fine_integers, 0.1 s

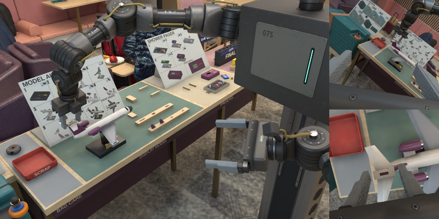R 624 -502 194, 4 -25 -97, -97 -23 2, 50. L 440 55 346, 51 -84 -19, -78 -55 30, 110. Base. Camera 859 451 787, -49 -70 -52, -81 58 -3
62364,-50192,19444,23135,-18325,2835,4984,43978,5458,34555,18353,-6805,12731,11000,0,0,0

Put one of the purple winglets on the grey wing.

62015,-50198,20623,23389,-18034,2869,4984,43962,5454,34565,18350,-6807,12735,11000,-2,0,3
